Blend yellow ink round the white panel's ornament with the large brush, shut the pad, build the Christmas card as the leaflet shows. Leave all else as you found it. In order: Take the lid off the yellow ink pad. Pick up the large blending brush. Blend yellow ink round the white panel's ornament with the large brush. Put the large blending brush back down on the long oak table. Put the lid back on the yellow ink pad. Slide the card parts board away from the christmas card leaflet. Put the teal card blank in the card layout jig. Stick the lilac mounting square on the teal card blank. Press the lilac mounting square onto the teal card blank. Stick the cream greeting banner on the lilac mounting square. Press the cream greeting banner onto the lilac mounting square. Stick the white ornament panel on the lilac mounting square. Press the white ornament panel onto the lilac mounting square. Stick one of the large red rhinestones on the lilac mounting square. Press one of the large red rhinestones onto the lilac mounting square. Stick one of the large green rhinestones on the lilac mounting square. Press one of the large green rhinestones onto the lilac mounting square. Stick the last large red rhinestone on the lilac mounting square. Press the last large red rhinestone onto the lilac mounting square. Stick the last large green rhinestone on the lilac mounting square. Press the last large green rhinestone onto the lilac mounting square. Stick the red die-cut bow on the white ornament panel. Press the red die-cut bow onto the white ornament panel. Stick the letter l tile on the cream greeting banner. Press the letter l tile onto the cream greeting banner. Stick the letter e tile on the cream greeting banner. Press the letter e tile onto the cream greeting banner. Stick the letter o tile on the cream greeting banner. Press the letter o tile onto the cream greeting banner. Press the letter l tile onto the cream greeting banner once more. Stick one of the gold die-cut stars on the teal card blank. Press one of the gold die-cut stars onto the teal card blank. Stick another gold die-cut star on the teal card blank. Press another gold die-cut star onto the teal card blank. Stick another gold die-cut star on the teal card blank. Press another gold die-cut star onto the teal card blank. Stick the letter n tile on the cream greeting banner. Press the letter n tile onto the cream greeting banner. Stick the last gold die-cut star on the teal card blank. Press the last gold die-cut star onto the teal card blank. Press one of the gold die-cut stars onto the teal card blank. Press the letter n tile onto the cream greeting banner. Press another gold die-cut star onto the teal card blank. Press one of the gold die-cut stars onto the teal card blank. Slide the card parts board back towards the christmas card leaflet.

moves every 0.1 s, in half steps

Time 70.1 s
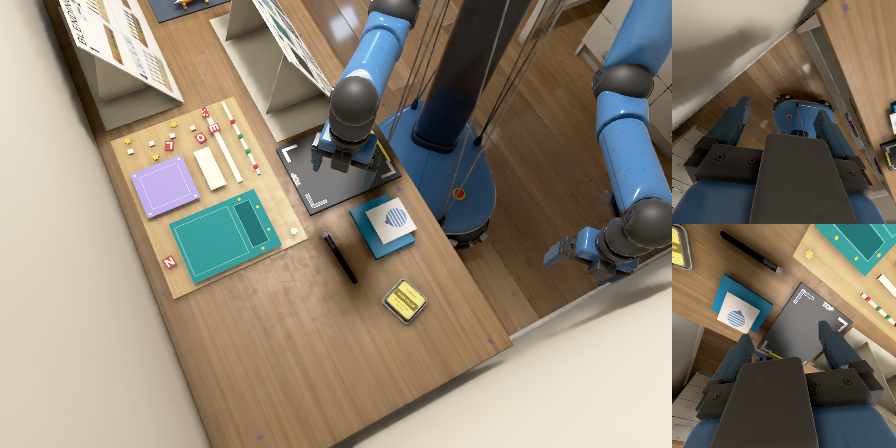C567 R515714360500600500405500532094e538680433 L628721315500600500405500532094e643677392

hold
L488500525
L471500563
L464500580
L464498576
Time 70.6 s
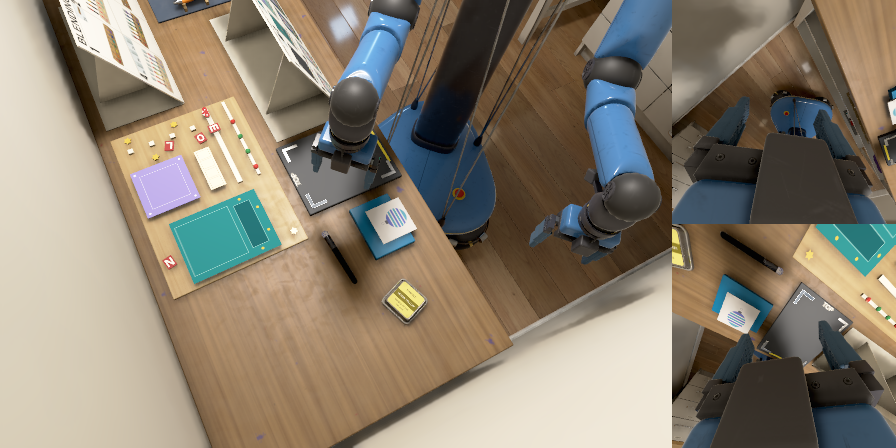C567 R515714360500600500405500532094e538680433 L621721328500600500405500532094e643682401

L471498558
L481500538
L490502520
hold
hold
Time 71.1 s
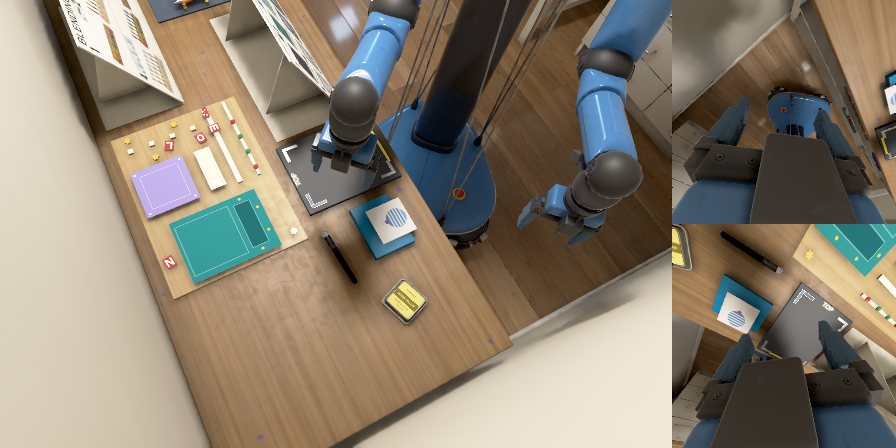C567 R515714360500600500405500532094e538680433 L618721336500600500405500532094e642684408

hold
hold
B501502497
B505506489
B510513479
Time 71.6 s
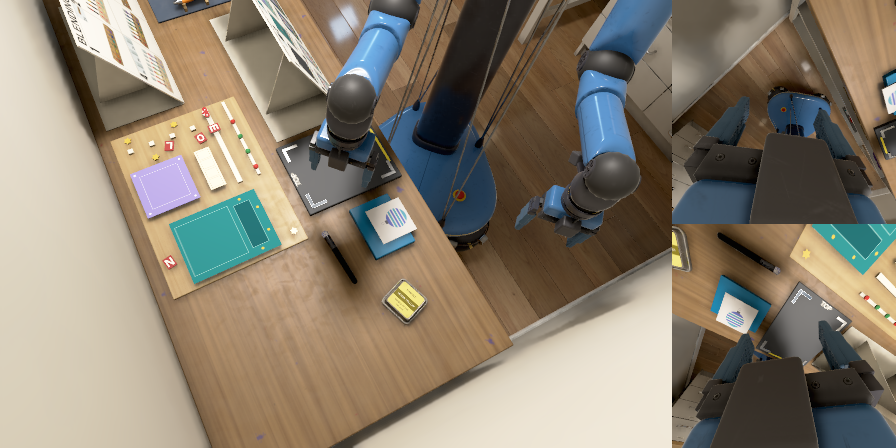C567 R514714361500600500406500534094e538680433 L615721334500600500406500534094e642684407

B515519469
B520524460
B524529451
B528533443
B531536437
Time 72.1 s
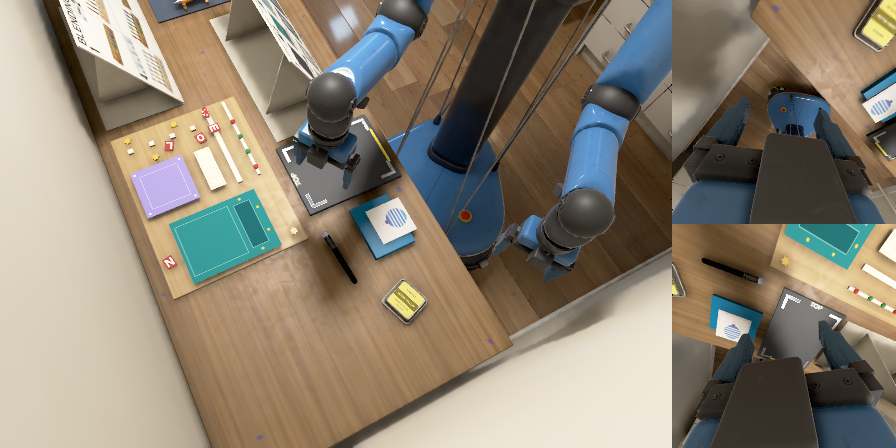C567 R505714362500600500414500551094e542680429 L600721317500600500414500551094e640684386

B534539432
B535541429
B536542426
B537542426
B536541428
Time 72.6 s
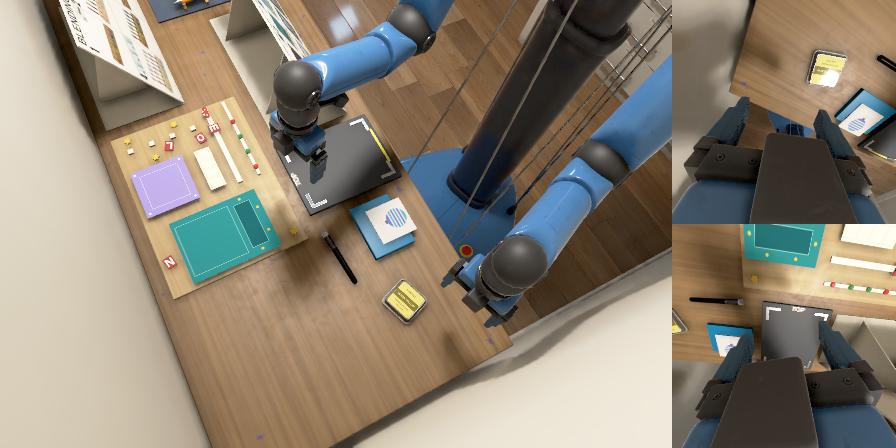C567 R492714367500600500431500572094e545680421 L571721297500600500431500572094e628684353

R499500501 B534540431
B532537436
B529534441
B525530448
B520525457
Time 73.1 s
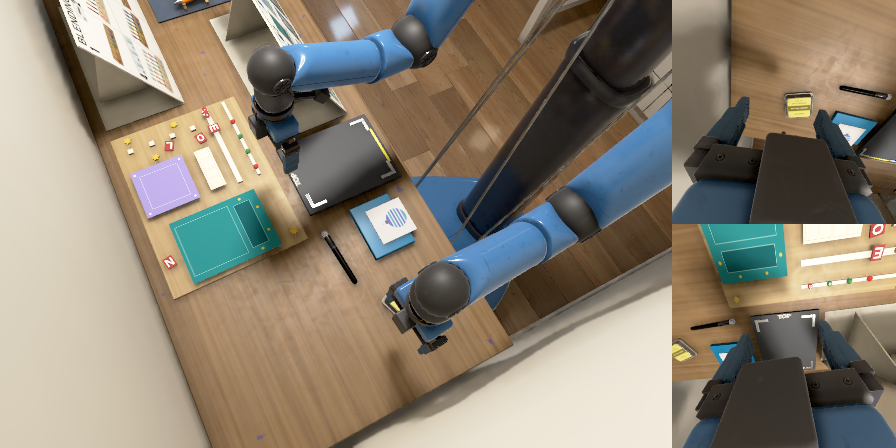C567 R482714373500600500449500586094e547680414 L544722288500600500449500586094e611684329

B516520466
B511515475
B506508486
hold
hold
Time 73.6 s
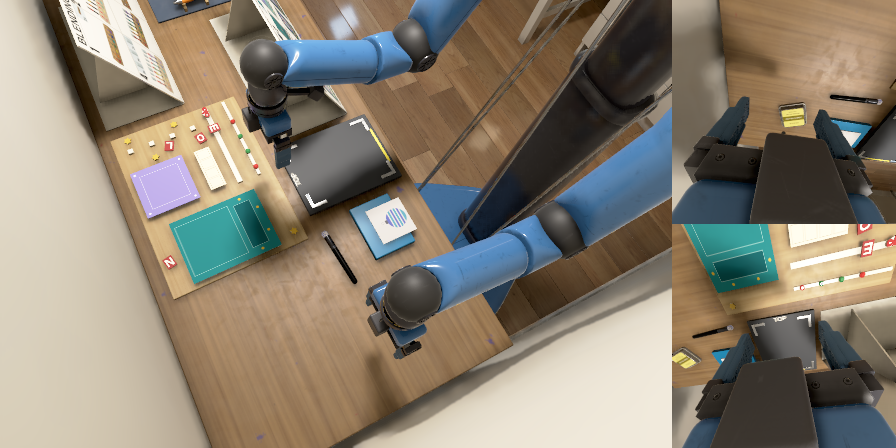C567 R480714376500600500455500589094e547680412 L536721287500600500455500589094e604684322

hold
hold
hold
hold
hold
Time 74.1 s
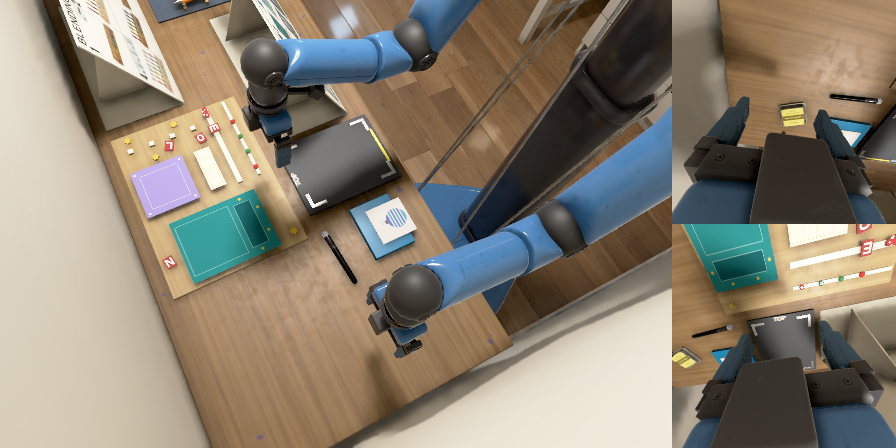C567 R480714376500600500455500589094e547680412 L536721287500600500455500589094e605684322

hold
hold
R530512468495474506496 L517518515496534512484
R560526434489446512500 L533538528495568524500
R574528423487438516500 L541544534495580529500
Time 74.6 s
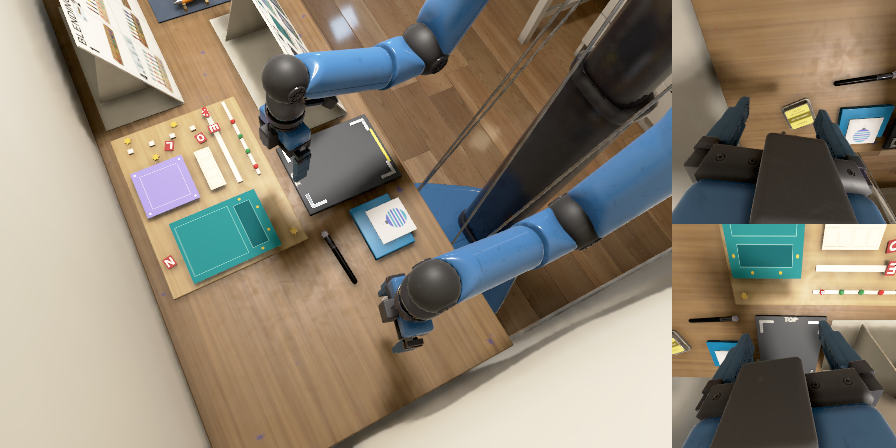C567 R488718367495600494433501574090e553682413 L540727291489599499486499599087e613687326

R575526423486438515500 L542540537499580529500
R573528422482438513500 L543542540503578529500
R570530423481438511500 L538542539508578529500
R570530423481438506500 L533536537511570523500
R571530422480440504500 L529530532509558518500
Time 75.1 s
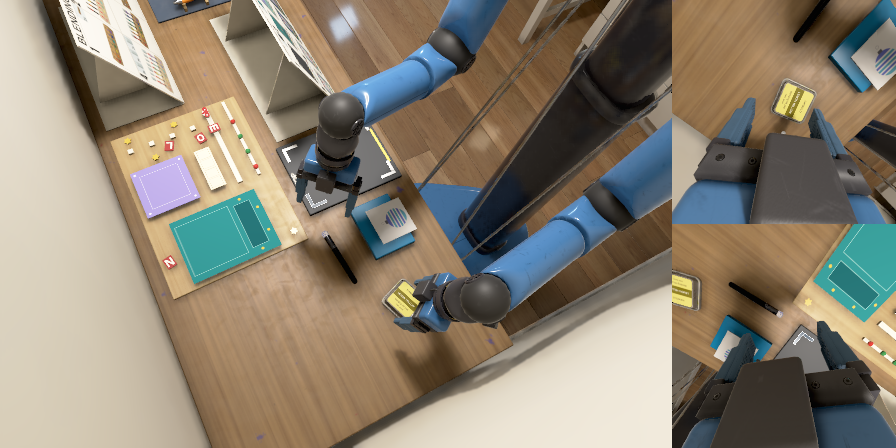C567 R507725348493597476404500529090e567687416 L550737301470594518550499587078e632689336

R574530421479440503500 L521522524507542513500
R577528422479438501500 L517514515505528507500
R581528424479438498500 L508506506503514504500
R579528423478438495500 L502502501
R578528425479438494500 L500500500
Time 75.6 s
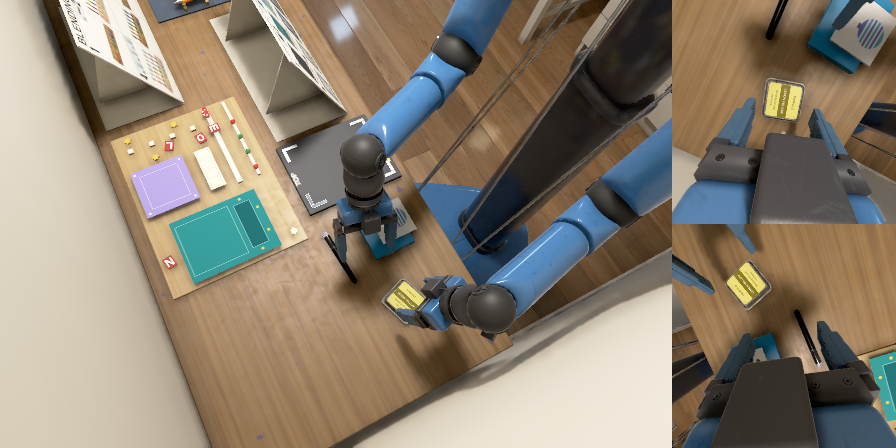C567 R531734325516590459406500465090e569687414 L553740305469591529569500573078e634689337

R577526427482440491500
R570522437485446490500
R560518447487454491500
R544512462490466493500
R526506475494478495500
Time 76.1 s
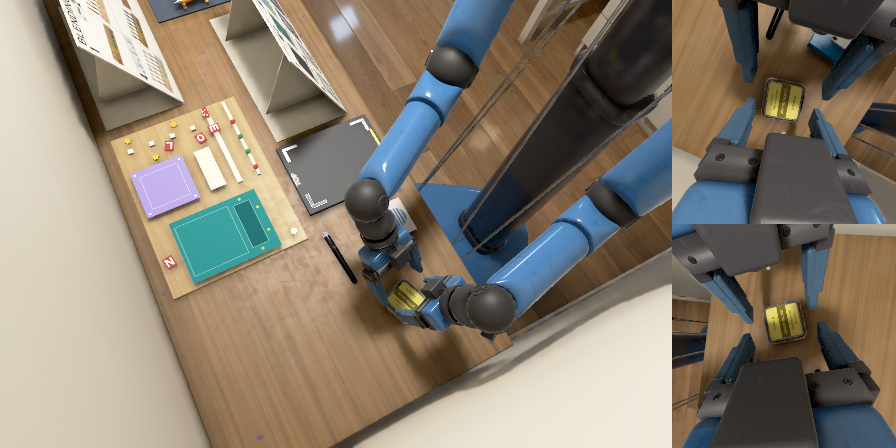C567 R547739311540583461429500429090e565683403 L553740304469591529569500573078e634689337

R513502488
R504500497498498499500
hold
hold
R500500500
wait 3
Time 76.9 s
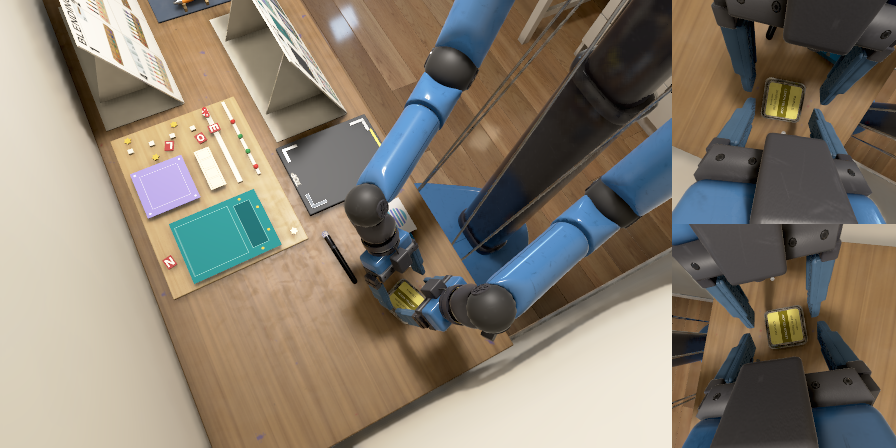C567 R548740310542582461431500427090e564682401 L553740305469591529569500573078e634689337

R499528502 L502528501500502500500
R499556502500498500500 L502554501
R499556502 L500548500
R499540502 L500528500
R499528502 L500516500
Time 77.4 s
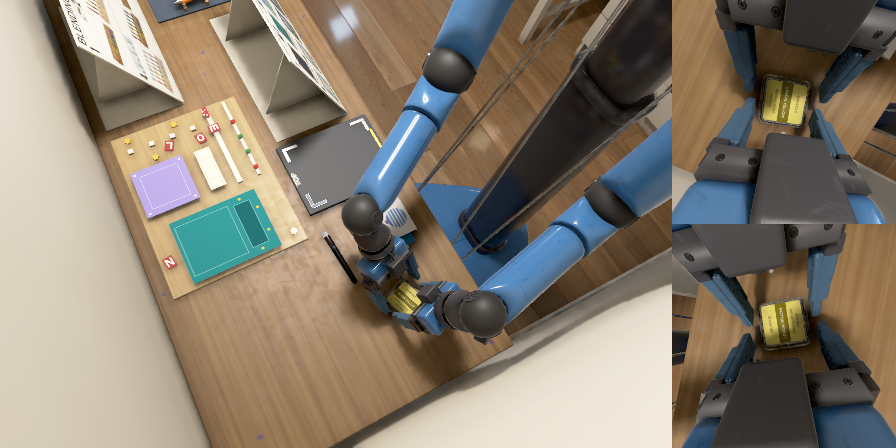C567 R548751310542582461432500427090e563681399 L553750305470591529569500572078e634689337

R500518500 L502510501500500500500
hold
hold
R500500500499500502460 L500500500500500500460
R500500500500500500460 L500500500500500500460
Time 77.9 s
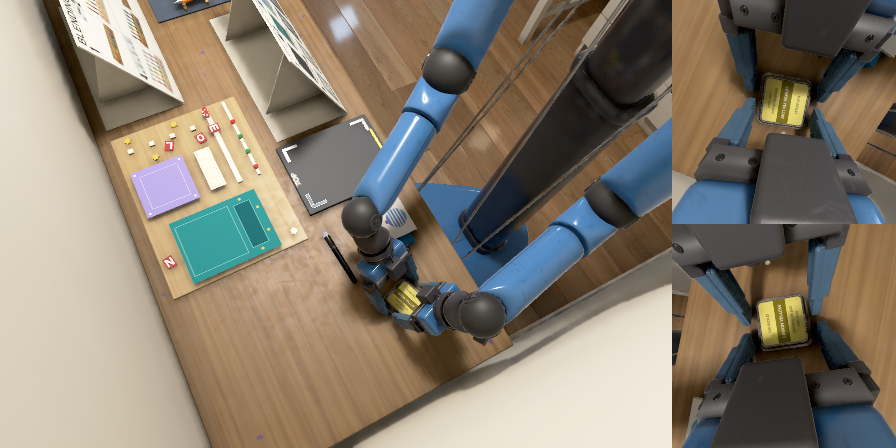C567 R548753310542582461432500427090e563681399 L554751305470591529569500572078e634689337

R500500500500500500460 L500500500500500500460
hold
R500498500500500500460 L500498500500500500460
R500498500500500500490 L500498500500500500490
R500500500500500500490 L500500500500500500490
R502500501500500500490 L500500500500500500490
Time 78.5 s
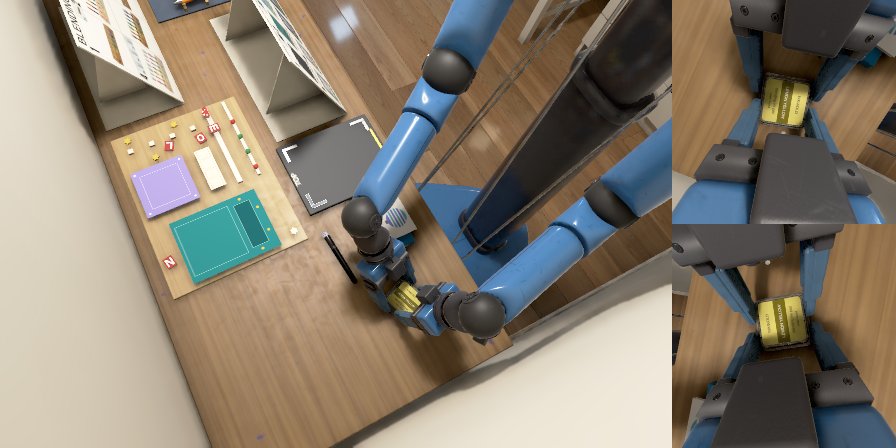C567 R548753310542582461432500427075e563681398 L554751305470591529569500572063e634689337

hold
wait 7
L500492500
L500484500
L499480502
R500500500500500500515 L500480500
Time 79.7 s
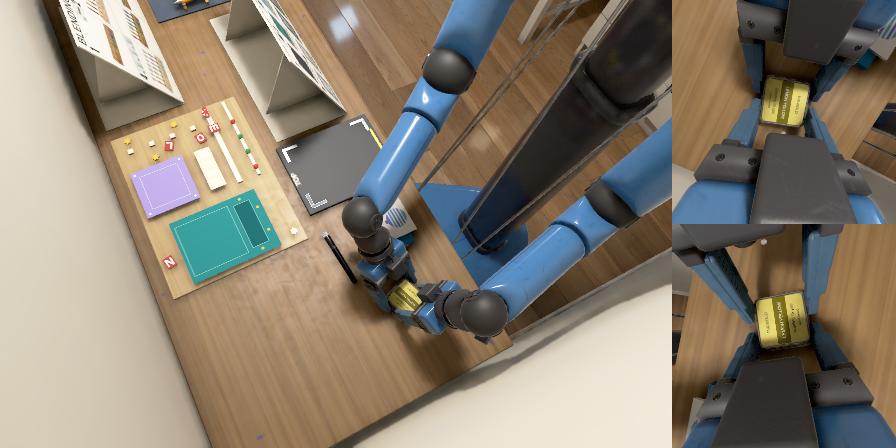C567 R548753310542582461432500427075e563681399 L553748305470591529569500572063e634689337

L502488501
hold
hold
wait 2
R500498500
hold
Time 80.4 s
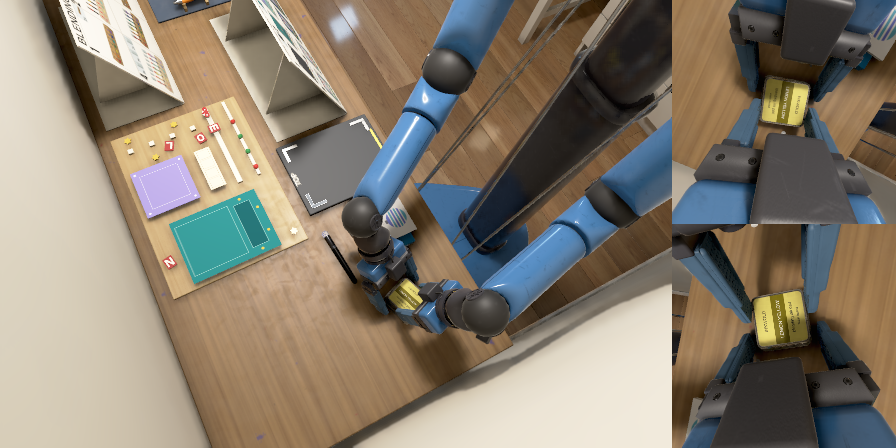C567 R548753310542582461432500427090e563681399 L554747305470591529569500572063e634689337

hold
R500500500
hold
R497494501 L502496501
R490472511 L510476503497500496500
R481448520500504500460 L521458506491500491500
R474444520502518501460 L539468515486500484500
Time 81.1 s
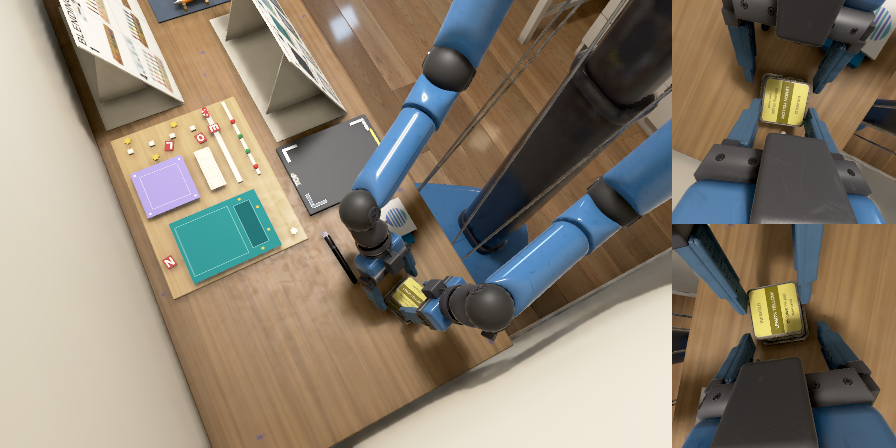C567 R546747312541582460431500428090e564682402 L556742305472592526569500572063e636689338

R470452520505534503460 L554486521479500478500
R470472516511556505460 L560494523476500477500
R471492512513576506469 L559496521478500478500
R471502508513584505500 L550496516481500479500
R470502510514584503500 L543496513484500483500
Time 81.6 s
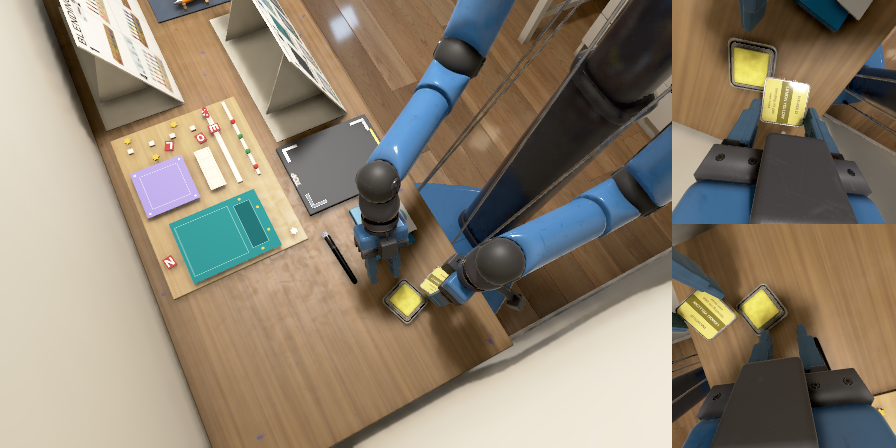C567 R537741316512588453403501477036e571686412 L571740311492599507569500572063e646688343

R471502512515584501500 L531498509487500487500
R472502515514584498500 L521498508492500489500
R472502515513584496500
R474502516513584493500 L502500501
R478502518513586491500
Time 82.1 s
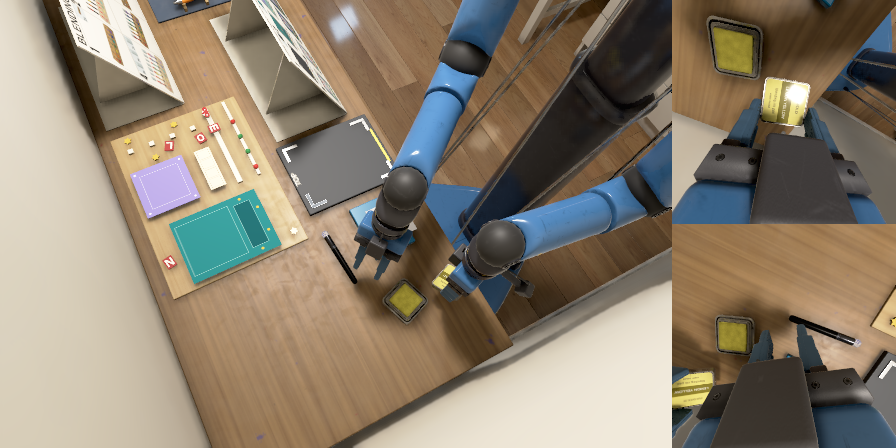C567 R530741320481593469416501554036e573686411 L576739313500600500569500572063e650687343

R478500518513586488500
R480500517509584487500
R482500518507584486500
R482500518504584484500
R483500516501584485500
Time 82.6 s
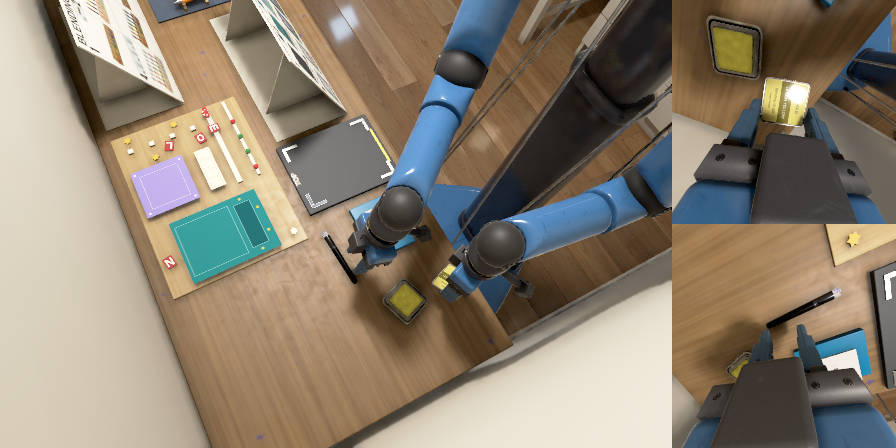C567 R524742325479598495482501598036e569683401 L576739313500600500569500572063e650687343

R486500515501584485500
R487500513498584486500
R485500512494584486500
R486500511491582487500
R488500510493574487500
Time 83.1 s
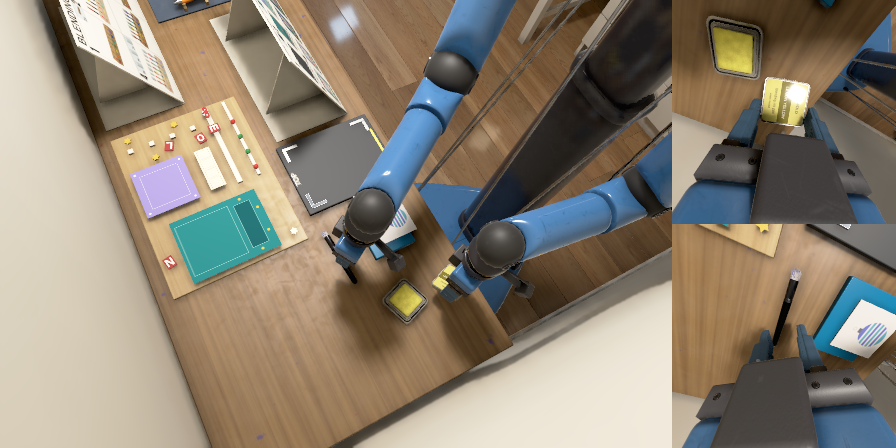C567 R520742328494600503558501581036e563680397 L576739312500600500569500572063e650687343

R489498508494562490500
R491498504494544495500
R495500502497528496500
R497500501499516497500
hold
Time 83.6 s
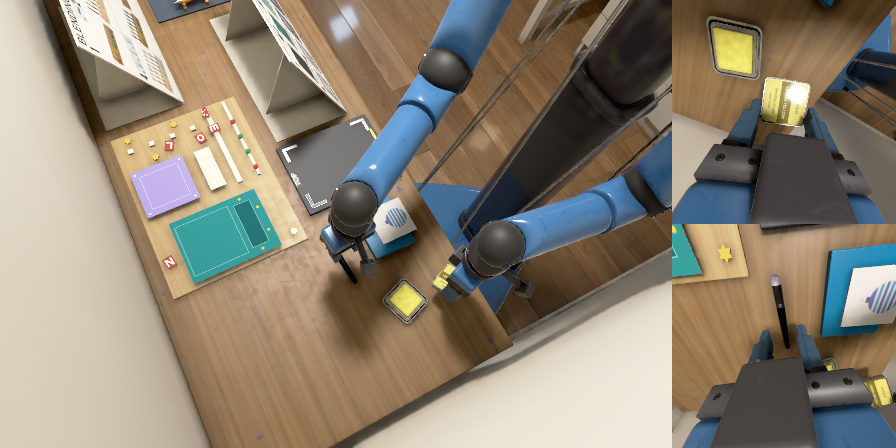C567 R518742330500600500585500553036e560680397 L576739313500600500569500572063e650687343

hold
hold
hold
R498532499499502502500
R498562499499504502500
R498556499500504500500
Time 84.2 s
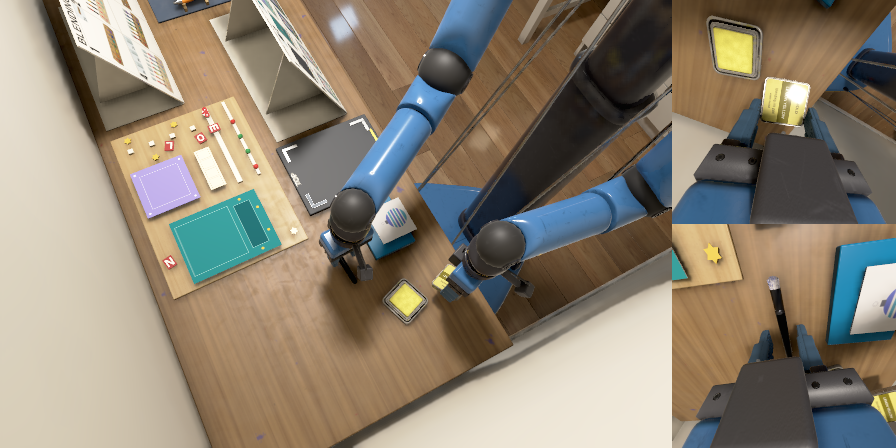C567 R517750329500600500586500552036e560679396 L576739313500600500569500572063e650687343

R499536497
R500524500
R502516501
hold
hold
R500500500500500500464
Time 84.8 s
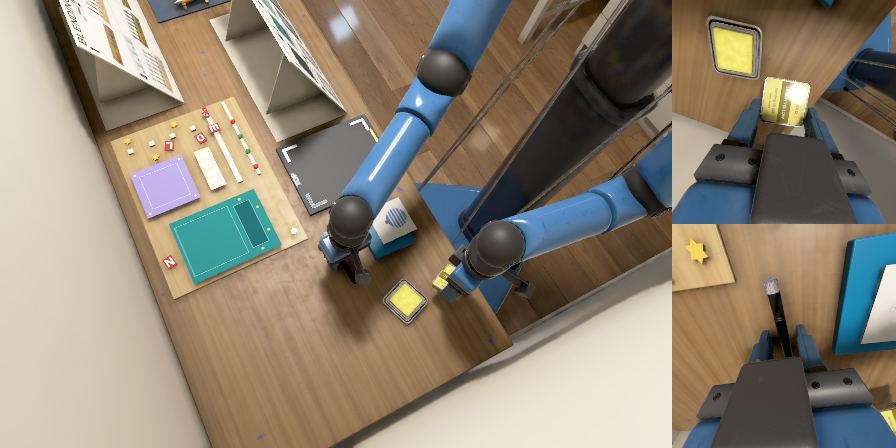C567 R517755329500600500586500551036e559678395 L576739313500600500569500572063e650687343

hold
hold
hold
hold
hold
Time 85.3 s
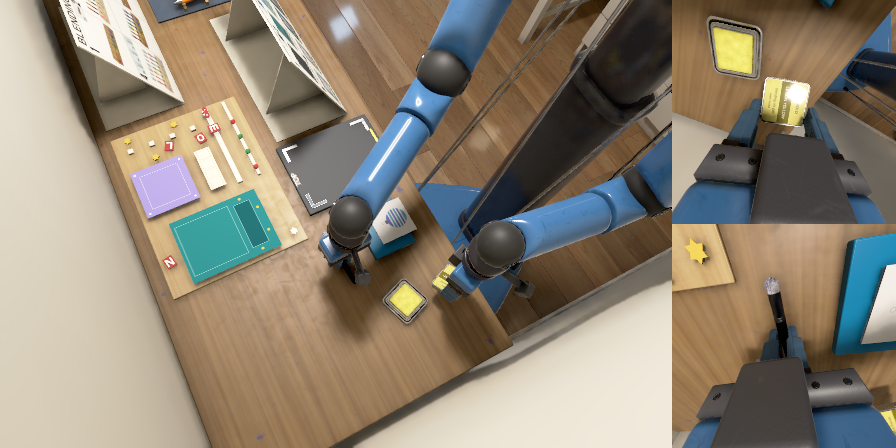C567 R517755329500600500586500551013e559678395 L576739313500600500569500572063e650687343

hold
hold
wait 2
R503468499498500499500
R507436495493502496500
R527430482471510486500
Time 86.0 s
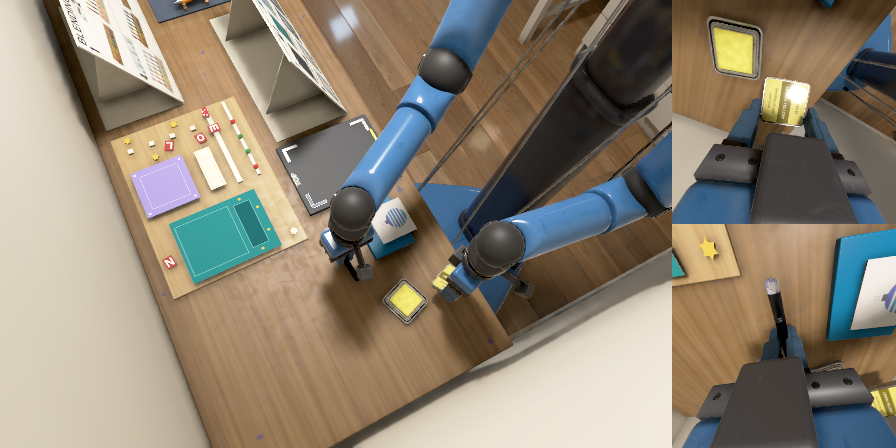C567 R519746328502600494587501550012e560680397 L576739312500600501569500572063e649687343

R550438467446516473500
R564448458431518468500
R567454451425520467500
R567460451420522468500
R564462454419522470500
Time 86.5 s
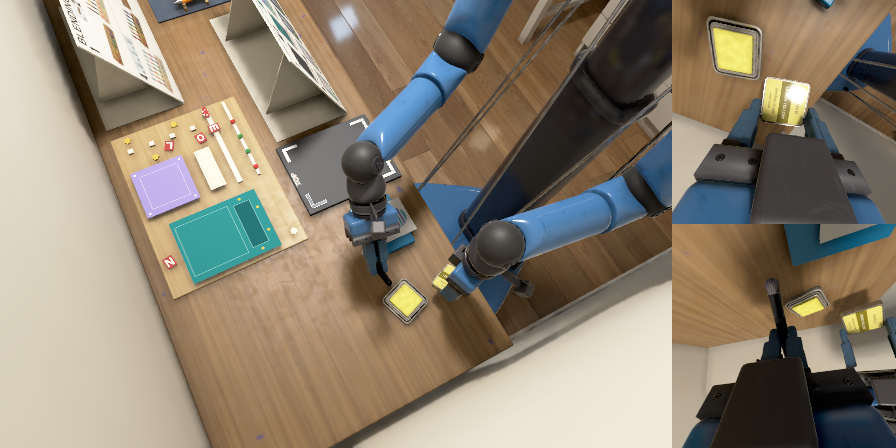C567 R536733316522571433595501532012e571687416 L576739313500600500569500572063e649687343

R553468462427520476500
R545478469437518484500
R540484473442516486500
R530488480451516491500
R526494484459514493500
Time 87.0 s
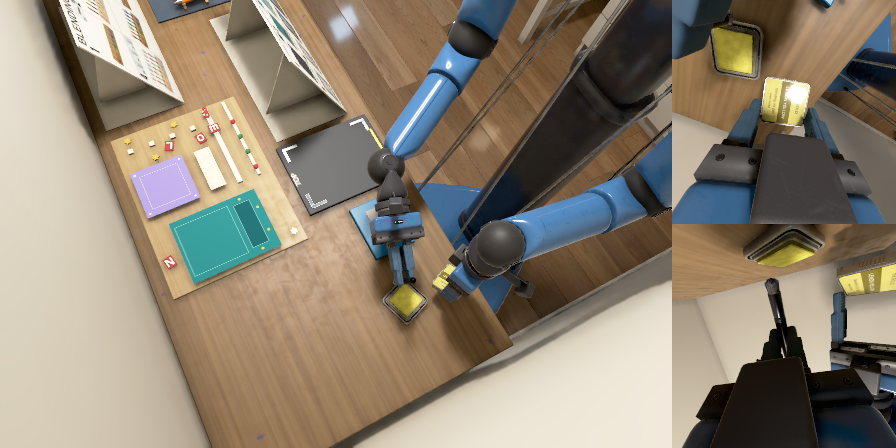C567 R548728308516522404599501517012e580689427 L576739313500600500569500572063e649687343

R525496486461510494500
R522496488467508495500
R513494491475508496500
R507496495
R503500499496502500500
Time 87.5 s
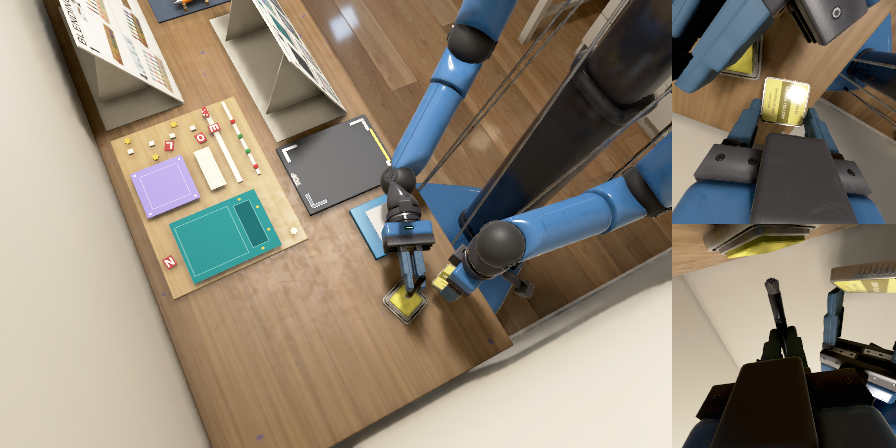C567 R552727305510499401599500510012e579689426 L576739313500600500569500572063e650687343

hold
hold
hold
R505514498
R509528496503500499500
